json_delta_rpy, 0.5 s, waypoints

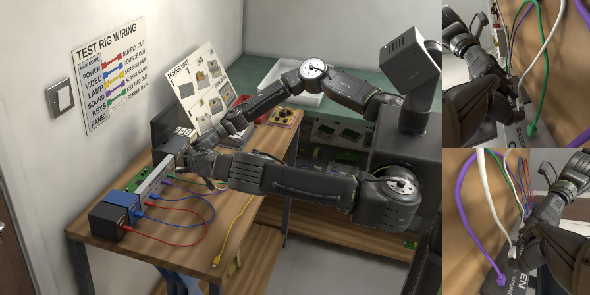R 694 -118 46, 75 2 -66, 1 100 3, 8, tips 10 24 104, 13 52 106, 6 37 56, -8 35 49, -18 34 45. L 697 -36 45, 78 -2 -63, 1 100 -2, 8, tips 10 -24 104, 13 -52 105, 6 -37 56, -8 -35 49, -18 -34 45. Base. Camera 163 1007 851, 30 -79 -53, -93 -36 1

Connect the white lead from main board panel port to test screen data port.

{"right": {"position": {"x": 9.1, "y": 0.2, "z": -7.7}, "rotation": {"roll": -0.1, "pitch": 0.2, "yaw": 0.1}, "grip": 0.00, "thumb": {"thumb_x": 1.4, "thumb_y": 7.0, "thumb_z": -1.7}, "index": {"index_x": 1.3, "index_y": -7.7, "index_z": -2.1}, "middle": {"middle_x": 0.0, "middle_y": 0.1, "middle_z": 0.2}, "ring": {"ring_x": -0.1, "ring_y": 0.6, "ring_z": -0.8}, "little": {"little_x": 0.3, "little_y": 0.0, "little_z": 0.2}}, "left": {"position": {"x": 9.5, "y": -1.5, "z": -6.9}, "rotation": {"roll": -0.3, "pitch": -0.4, "yaw": 0.0}, "grip": 0.00, "thumb": {"thumb_x": 1.2, "thumb_y": -6.9, "thumb_z": -1.8}, "index": {"index_x": 0.9, "index_y": 6.6, "index_z": -1.9}, "middle": {"middle_x": 0.0, "middle_y": 0.0, "middle_z": 0.2}, "ring": {"ring_x": -0.1, "ring_y": -0.5, "ring_z": -0.5}, "little": {"little_x": 0.3, "little_y": 0.0, "little_z": 0.1}}}
